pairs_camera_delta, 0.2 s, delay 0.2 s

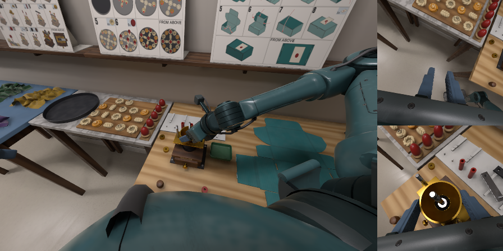R 7 29 494, -45 25 86, 68 -52 51, 76. L -429 66 286, -1 25 97, 100 -3 2, 23. Base. Head -20 46. Camera 530, 0 -70 -72

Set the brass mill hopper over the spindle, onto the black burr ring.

R: position x=+0 y=+1 z=+1 grip=+12 | L: position x=+0 y=+0 z=+0 | base forward=+0 left=+0 turn_left=+0.0 | head pan=+0.1 tilt=+0.0
